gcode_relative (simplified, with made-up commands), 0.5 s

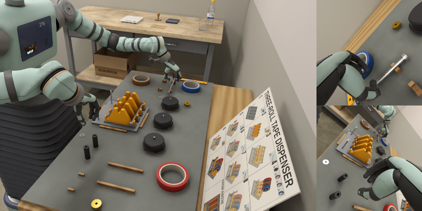R 435 -247 170, 0 -1 -100, 31 95 -1, 22, tips 12 22 105, 20 56 105, 5 56 105. L 593 320 54, 0 0 -100, -100 0 0, 11, tips 14 -23 91, 15 -56 92, 5 -36 62. Base. Camera 775 -786 621, -18 82 -54, 97 25 5

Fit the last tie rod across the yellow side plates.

T1 G91 G1 X0.0 Y0.0 Z0.0 A0.0 B0.0 C0.0 S21.1
T2 G91 G1 X-2.3 Y2.3 Z-25.3 A0.0 B0.0 C0.0 S10.8
